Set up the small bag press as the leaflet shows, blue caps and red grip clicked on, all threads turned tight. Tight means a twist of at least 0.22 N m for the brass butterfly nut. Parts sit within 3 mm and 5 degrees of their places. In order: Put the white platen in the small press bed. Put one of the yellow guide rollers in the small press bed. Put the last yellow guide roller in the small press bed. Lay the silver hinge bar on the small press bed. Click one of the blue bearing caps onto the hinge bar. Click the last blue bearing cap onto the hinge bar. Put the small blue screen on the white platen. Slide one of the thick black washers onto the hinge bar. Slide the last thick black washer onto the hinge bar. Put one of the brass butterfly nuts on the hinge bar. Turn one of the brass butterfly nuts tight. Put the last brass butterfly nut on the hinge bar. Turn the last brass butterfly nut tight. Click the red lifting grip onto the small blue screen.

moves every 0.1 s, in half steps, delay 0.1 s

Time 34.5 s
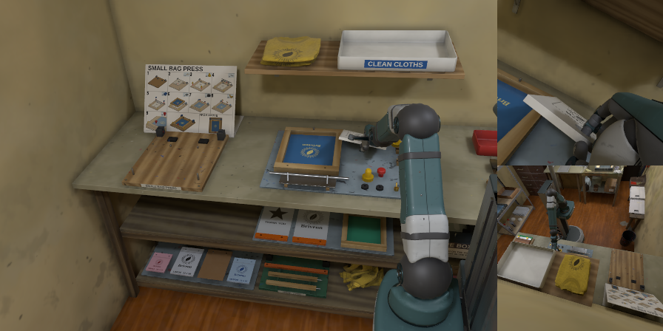C535 R584726593480592534532473591000t519540600i517565611m506544565e585637477

R489478429505492491500t501515497i507472475m500501498
R489488425502492492500
R490490423500492491500
R490492423500492491500t501514499i508472474
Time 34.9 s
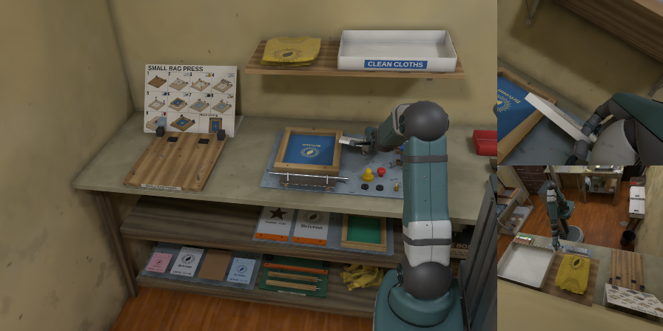C535 R582722579484592535526469592000t519541599i517565611m506545562e584629465

R489494422500492491500
R489496425500492491500
R490496427500492491500i508472472
R491496435499494493500t502523483i503485492
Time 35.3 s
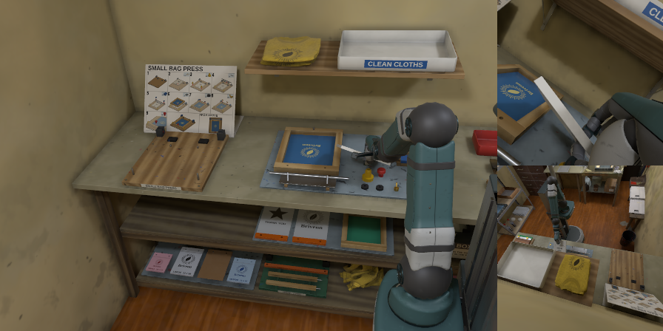C535 R580720562488593535519468593000t520539605i520551601m506546560e583624452

R493498444498494495500t503524481
R494500459500496496500t503523481i500493505m500500501
R494500472499496497500t504524480i500493505
R497500485t504525478i500492503
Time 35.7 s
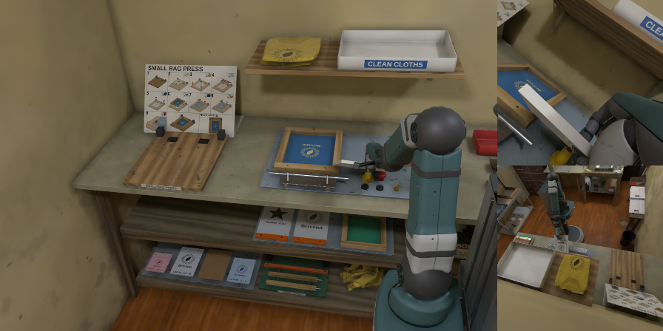C535 R579720552491593535514467593000t518543607i522542594m506545562e583621443

Rt506529474i502488499
Rt506530473
Ri502489499
hold
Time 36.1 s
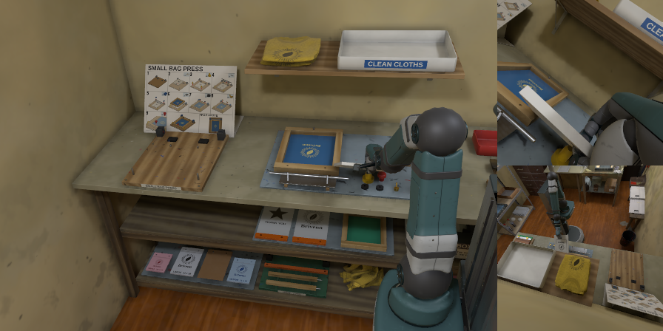C535 R579720551491594534514467594000t516545608i523539595m506545562e583621441

Ri502490496
R501498503500500500500i502491494
R501490512503500499500
R501480521507500499500
R500474527509500500500
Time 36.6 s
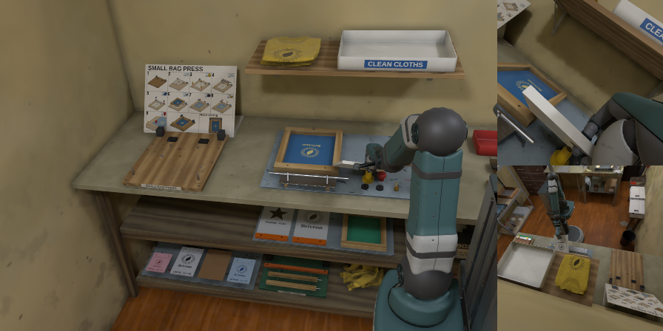C535 R579719552491593535514466593000t513547607i522536598m506546562e583621441

R500472531509500500500t510526475
R500472534512500499500
R500472534512500499500
R500472534512500499500
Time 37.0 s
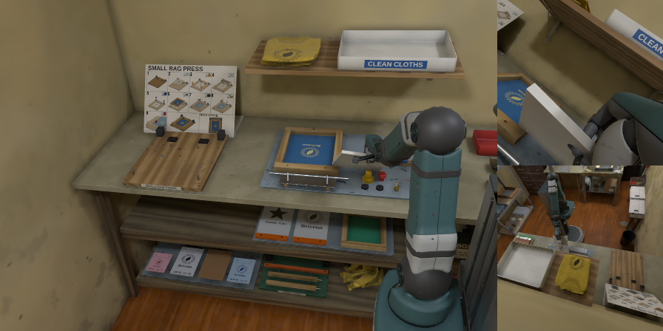C535 R579714558491591541514460591000t513547608i522536598m506546563e583621443

R500474530509500500500
R501480525509500500500t511526474
R502484519i502492493
R502490510504500500500
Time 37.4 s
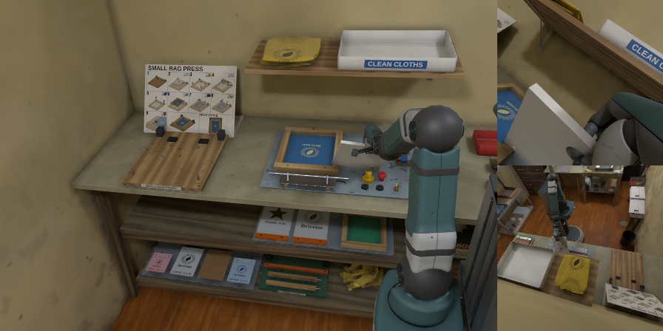C535 R579709565491588547514454588000t513547608i522536598m506547564e583622445

hold
hold
R498496499
R498482499
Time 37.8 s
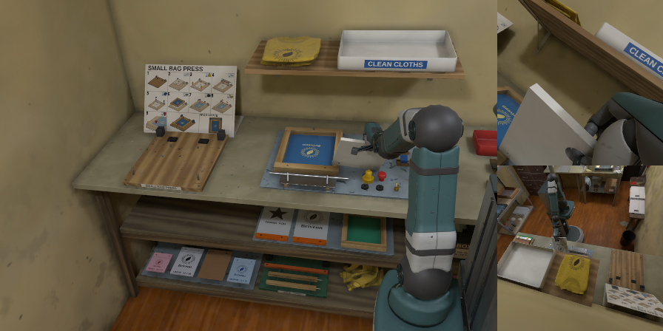C535 R579708566491587549514452587000t513547608i522536598m506547564e583622446

R501464498503500499500
R501446498504500500500
R500438500
R498438499503500499500
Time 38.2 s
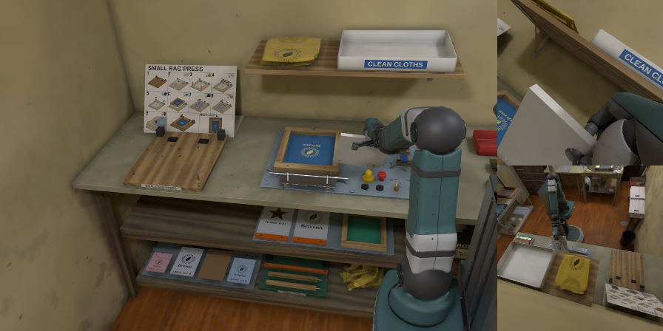C535 R579701566491586550514451586000t513547608i522536598m506547564e583621442

R499444497503500499500
R501452498504500500500
R500466500
R500482500
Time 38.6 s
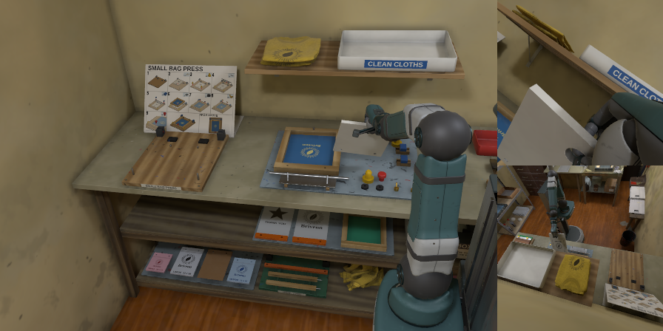C535 R579690566491585552513450585000t513547608i522536598m506547564e583620435

hold
hold
R500498500
hold
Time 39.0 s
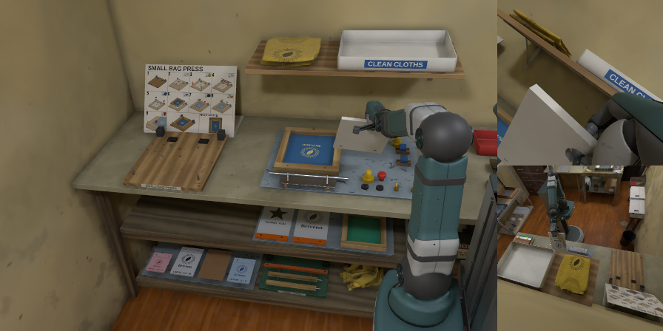C535 R579688566491585552513449585000t513547608i522536598m506547564e583620434

hold
B502500500
B509500499
B520500497
B531500495
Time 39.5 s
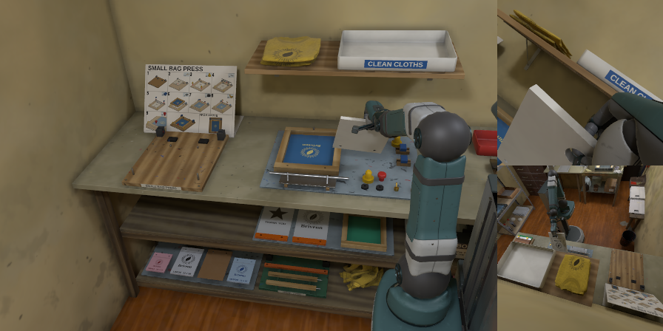C535 R578687567491585552514449585000t513547608i522536598m506547564e581620435

B541500493
B549500492
B557499490
B562499489
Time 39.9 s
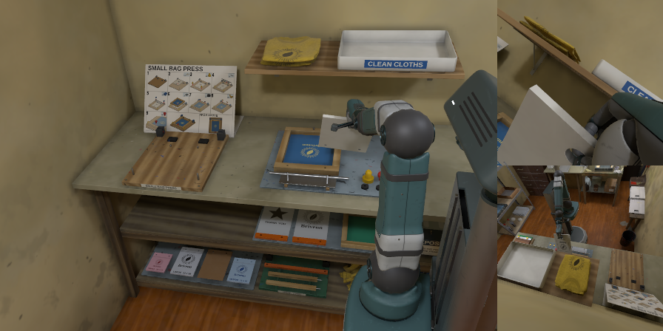C535 R563688572492585552515449585000t513547608i522536598m506547564e566620440

B567499490
B570499491
B571499489
B570499489
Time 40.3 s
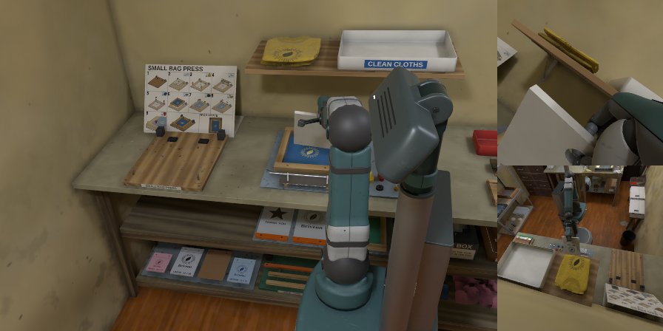C535 R541688581494585552518449584000t513547608i522535598m506547564e541620448

B567499490
B563499491
B557500492
B550500493
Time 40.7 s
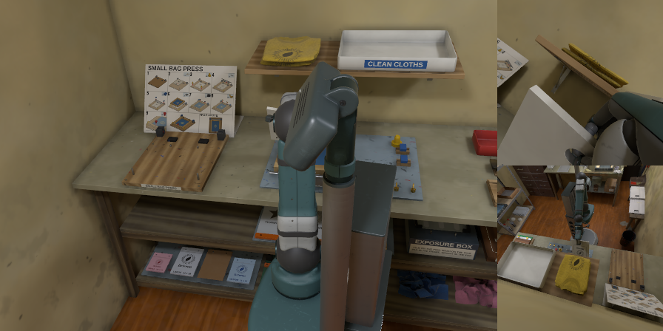C535 R519688591496585552521449584000t513547608i522535598m506547564e514620458

B542500492
B533500493
B522500496
B512500498
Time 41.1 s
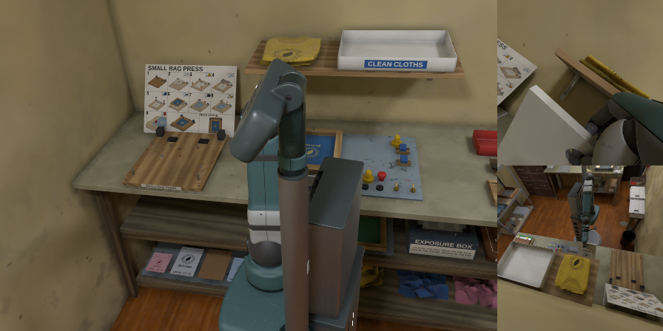C535 R506688597497585552522449583000t513547608i522535598m506547564e497620465

B506500500
B510500502
B521500505
B533500508
